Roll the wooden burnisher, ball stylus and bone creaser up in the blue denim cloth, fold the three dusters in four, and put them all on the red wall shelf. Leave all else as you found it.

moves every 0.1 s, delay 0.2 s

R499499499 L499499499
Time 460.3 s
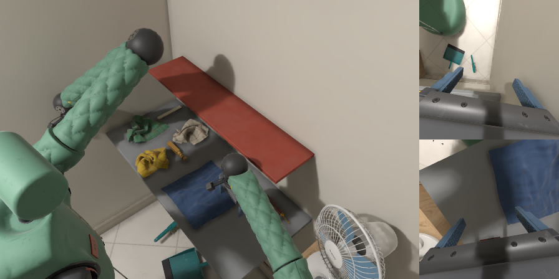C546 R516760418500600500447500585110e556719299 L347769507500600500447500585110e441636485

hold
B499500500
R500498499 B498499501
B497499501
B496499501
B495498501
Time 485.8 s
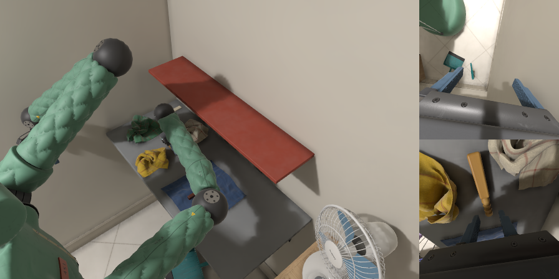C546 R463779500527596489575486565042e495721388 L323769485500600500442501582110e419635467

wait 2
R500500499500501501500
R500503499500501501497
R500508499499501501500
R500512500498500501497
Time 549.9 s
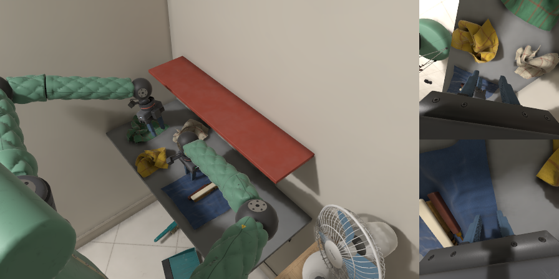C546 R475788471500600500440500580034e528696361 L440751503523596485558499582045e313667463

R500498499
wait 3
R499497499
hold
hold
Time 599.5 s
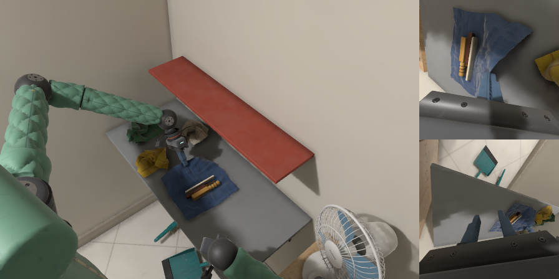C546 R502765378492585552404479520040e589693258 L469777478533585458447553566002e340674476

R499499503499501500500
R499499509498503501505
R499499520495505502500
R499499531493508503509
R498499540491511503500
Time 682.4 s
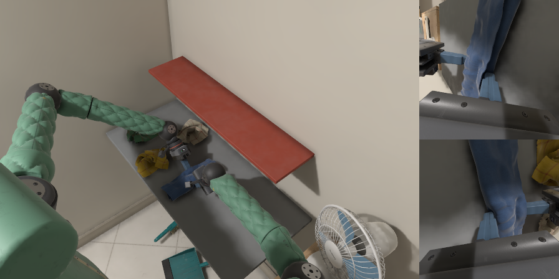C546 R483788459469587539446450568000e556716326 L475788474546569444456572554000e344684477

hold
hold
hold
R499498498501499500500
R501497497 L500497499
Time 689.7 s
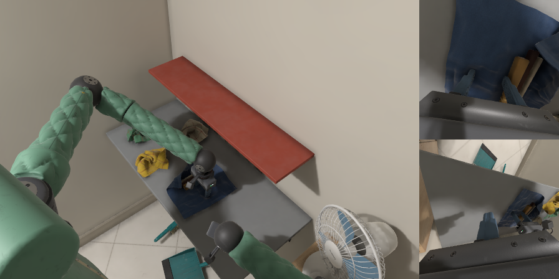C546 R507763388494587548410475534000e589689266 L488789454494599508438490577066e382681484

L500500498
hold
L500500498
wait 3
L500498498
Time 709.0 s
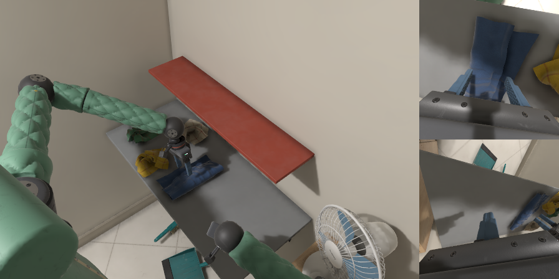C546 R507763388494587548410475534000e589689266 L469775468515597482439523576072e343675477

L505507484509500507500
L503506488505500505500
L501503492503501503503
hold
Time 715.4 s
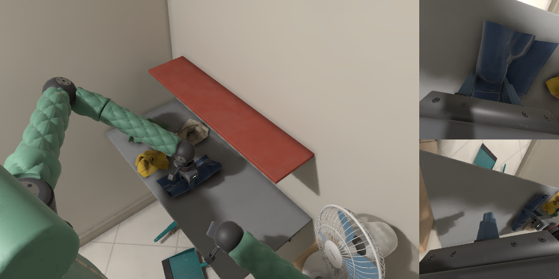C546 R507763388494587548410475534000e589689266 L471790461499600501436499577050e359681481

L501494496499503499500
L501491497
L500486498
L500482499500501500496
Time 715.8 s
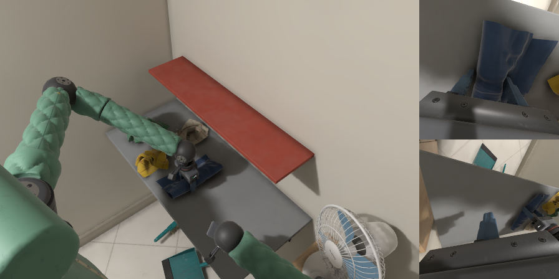C546 R507763388494587548410475534000e589689266 L472788460500600500438500579075e359681481

L499480502499501499500e499493500
L498480506498501498479
L496482512497500498500
L494487517496500497485
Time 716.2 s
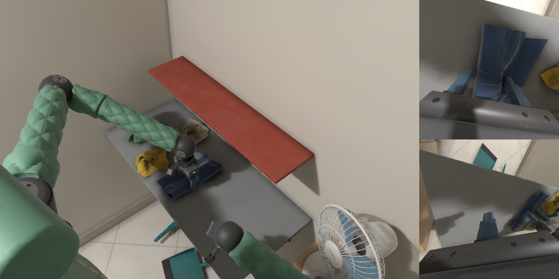C546 R507762388494587548410475534000e589689266 L472781461501600499439502579062e357679481

L494493519496500497500
L493500519496500497487
L494504517496500497500
L495505514497500497500
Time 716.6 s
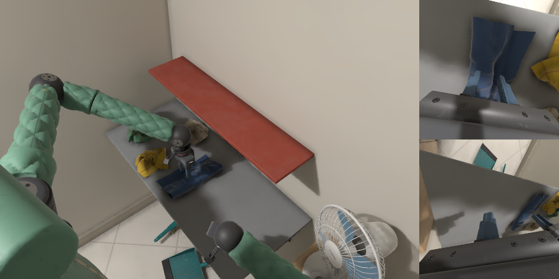C546 R507762388494587548410475534000e589689266 L470778468505600493439509579029e350676479

L497503510498500498500
L498501505499500499500
L499500501
hold
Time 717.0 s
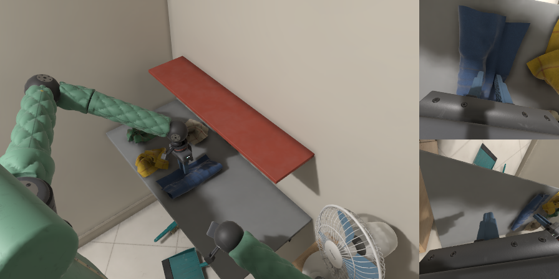C546 R507763388494587548410475534000e589689266 L468780474509599489440514579026e346676478

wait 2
L499499500
L498501502501499501490
L496504504502499502500
L494507506503499502483
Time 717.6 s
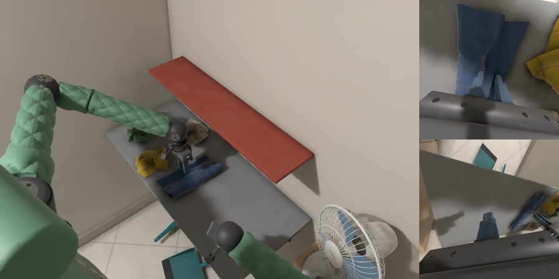C546 R507763388494587548410475534000e589689266 L467780474509599489440514579026e346676478

L493509508504499502500
L493510508504499503500
L496510505503499503500
L497509503503499502500e512503503
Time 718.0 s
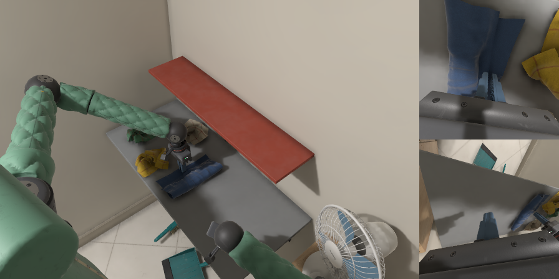C546 R507763388494587548410475534000e589689266 L465784477506600492438510578008e346677478

L498506501e511500503
L499502500e508502502
L500500499e508502502
Le508501502
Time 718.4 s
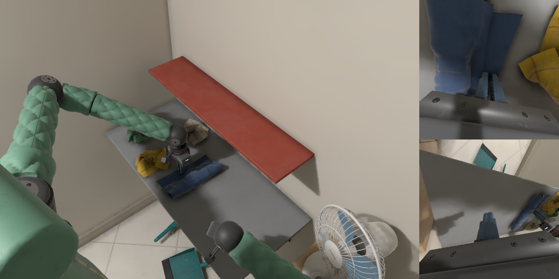C546 R507763388494587548410475534000e589688266 L464788479503600496437505578008e348677479

hold
hold
hold
hold
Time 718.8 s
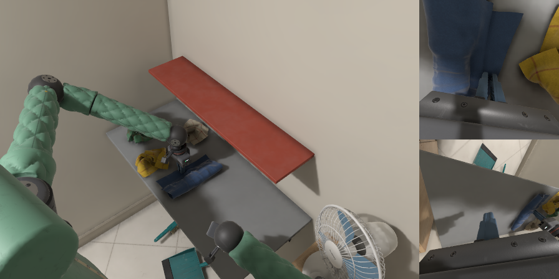C546 R507763388494587548410475534000e589689266 L464789479503600496437505578008e349677479

L499499499
L499502499
L500504499
L500504499
L500503499
L500498499500500500497
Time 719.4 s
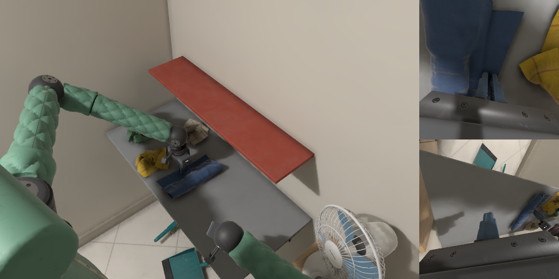C546 R507763388494587548410475534000e589689266 L464790479503600496437505578008e349678479

L499498499
hold
L499499498500500500507
hold
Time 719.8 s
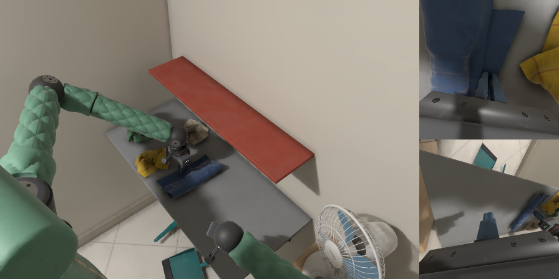C546 R507763388494587548410475534000e589689266 L464790479503600496437505578002e349678479

hold
L500498499500500500497
hold
hold
L499499498501500500509
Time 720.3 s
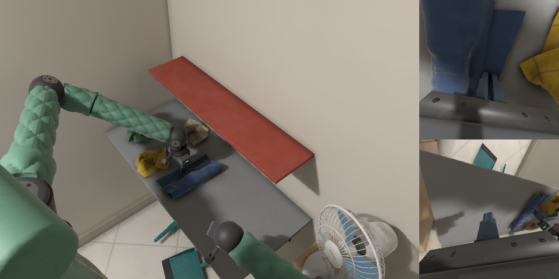C546 R507762388494587548410475534000e589689266 L464790479503600496437505578007e349678479

L499499498501500500510
L500498498
L501498497500500500514
hold
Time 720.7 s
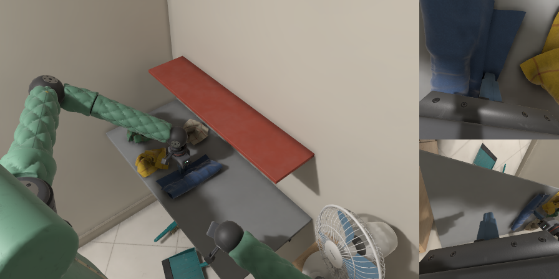C546 R507763388494587548410475534000e589689266 L464790479503600497437505578000e349678479

L501499497500500500505
L502498497
L502498496500500500504
hold
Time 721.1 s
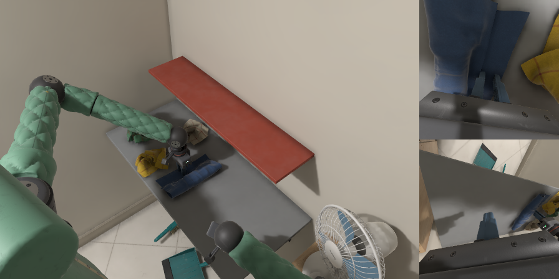C546 R507763388494587548410475534000e589689266 L464790479503600497437505578019e350678479

L501499497500500500504
L501499497
L501498496500500500504
L501498496
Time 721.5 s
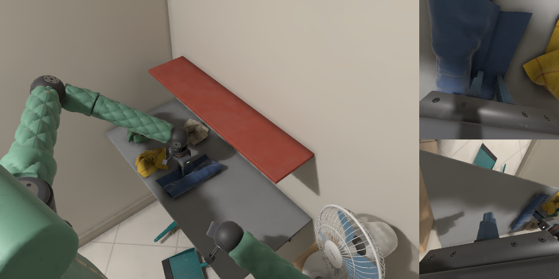C546 R507763388494587548410475534000e589689266 L465790478503600496437505578027e350678479

L501499497500500500505
L501499497
L501499497500500500504
L501499497
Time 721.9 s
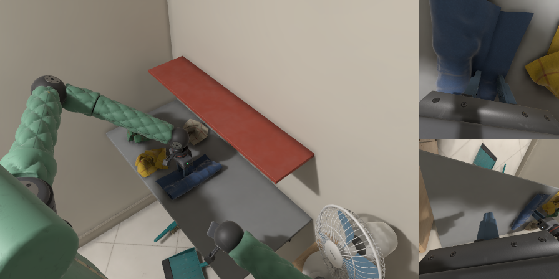C546 R507763388494587548410475534000e589689266 L466790477503600496437505578036e351678480

L501499497
hold
hold
hold
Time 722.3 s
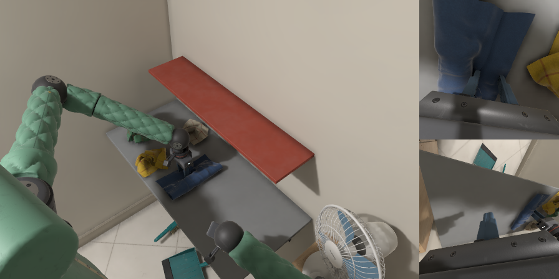C546 R507763388494587548410475534000e589689266 L466790476503600496437505578040e351678480

hold
L500499498
L501499498500500500504
L501498497
L501498497500500499509
L501499497
L501499497500500500505
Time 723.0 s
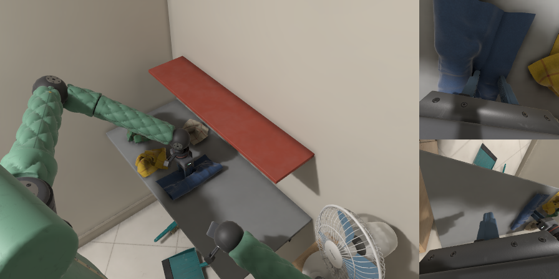C546 R507763388494587548410475534000e589689266 L467790476503600496437504578044e352679480

L501499497
L502499497499500500504
L502499497
L501499497500500499505
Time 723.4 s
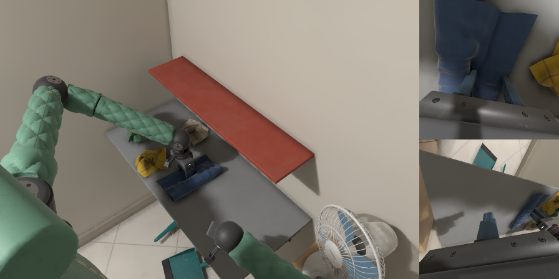C546 R507762388494587548410475534000e589689266 L467790475503600496437505578054e352679480

L501499496
L501499496499500500504
L502499496
L502499497
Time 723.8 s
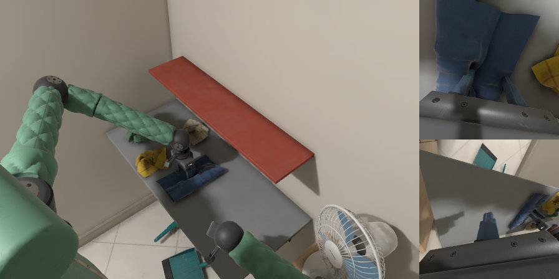C546 R507763388494587548410475534000e589689266 L468790474504600496437505578062e352679480

L501499497
L500499497500500499500
L500499498
hold
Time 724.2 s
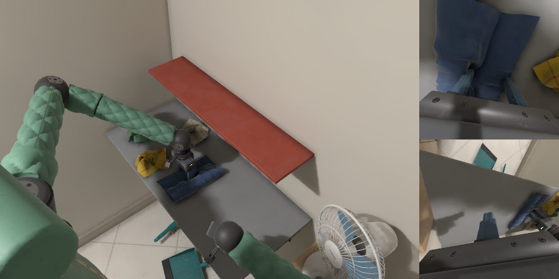C546 R507763388494587548410475534000e589689266 L468790474503600495437506577066e353679480

hold
L500498498
L500497498500501500492
L500493499
L499488499500500500491
L499483498
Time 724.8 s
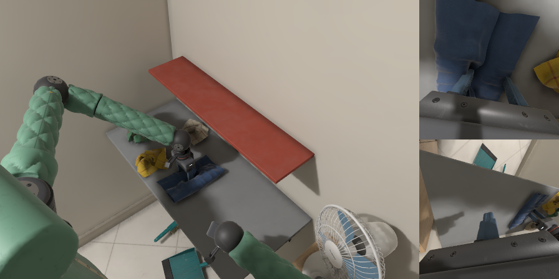C546 R507763388494587548410475534000e589689266 L468789473504600495437506578066e353679480

L500481496501500501505
L501481491
L504483486502501501510
L506486480502501502500e515497504
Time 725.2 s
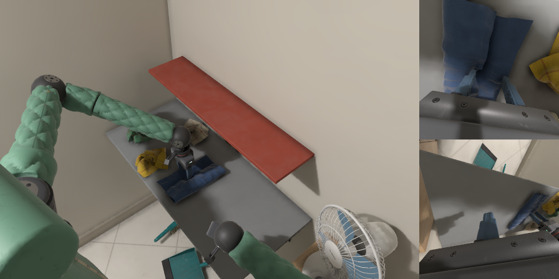C546 R507762388494587548410475534000e589689266 L468784473503600496437506578057e351677480

L508489476503500502500
L508495476502500502500
L508499476501500501503
L507502479
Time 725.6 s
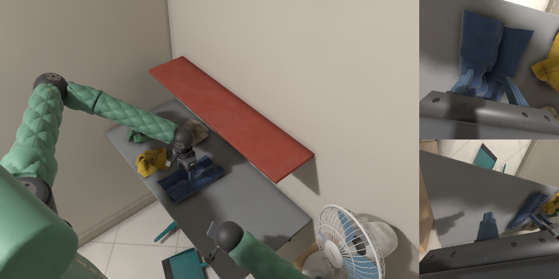C546 R507762388494587548410475534000e589689266 L471779466501600499438502578067e354676481

L506503482
L505502487
L502501492
hold
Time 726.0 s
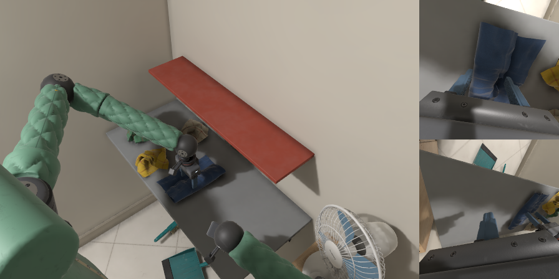C546 R507763388494587548410475534000e589689266 L474780458500600499438501578070e359678482

L500499497
hold
hold
L499500499
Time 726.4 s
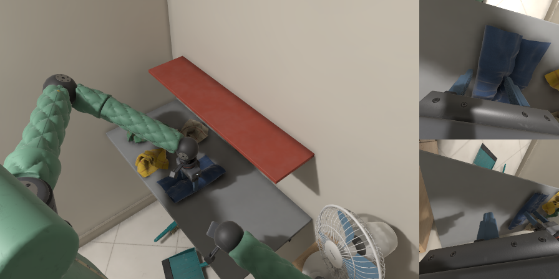C546 R507762388494587548410475534000e589689266 L475780456500600499438501578070e360678482

L499502499501500500500
L500507499
L500511499
L500512499
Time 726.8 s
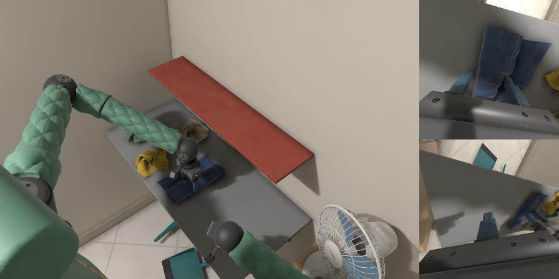C546 R507763388494587548410475534000e589689266 L475781456500600500438500578070e361679482

L500511499501499501500e512503502
L500510499
L500508499500500500500
L499504499
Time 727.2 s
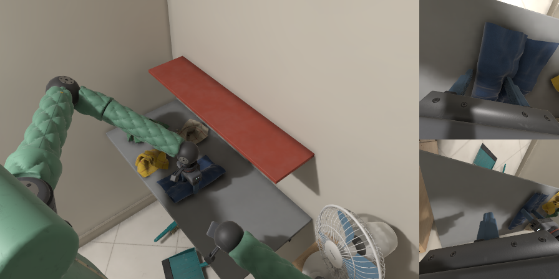C546 R507763388494587548410475534000e589689266 L475786456500600500437500578070e363680482

L499501499
hold
hold
L500499499
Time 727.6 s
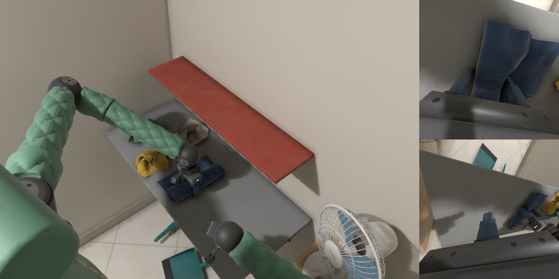C546 R507762388494587548410475534000e589689266 L475789456500600500437500578070e364681482

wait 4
L499499499500500500494
hold
L499499499500500500489
hold
L499498499500500500493
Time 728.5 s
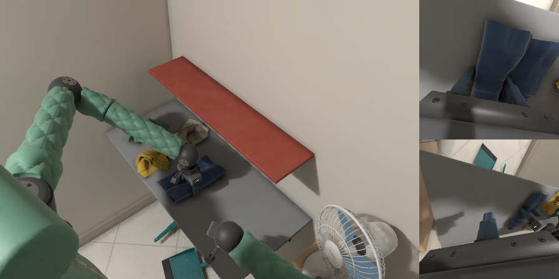C546 R507763388494587548410475534000e589689266 L475789456500600500437500578064e364681482

L499498500
L499499500
hold
hold
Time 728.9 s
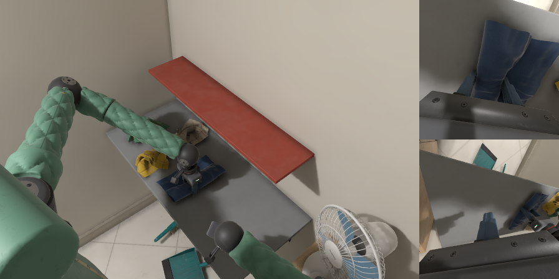C546 R507763388494587548410475534000e589689266 L475789456500600500438500578053e363681482

hold
hold
L499498499500499499490
hold
hold
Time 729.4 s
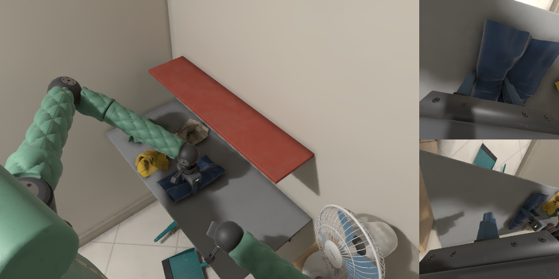C546 R507763388494587548410475534000e589689266 L475789456500600500437500578053e363681482

hold
L500501498500502500490
L500500498500501500490
L500500498500500500490
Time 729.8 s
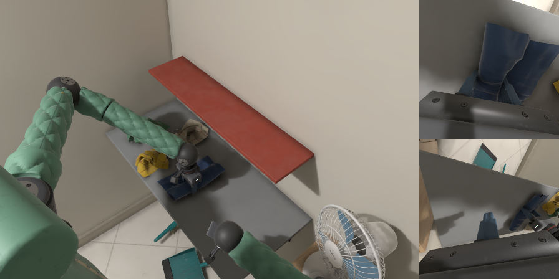C546 R507762388494587548410475534000e589689266 L474789456500600500437500577049e363681482

L500500498500500500490
hold
hold
L499500498499502499500
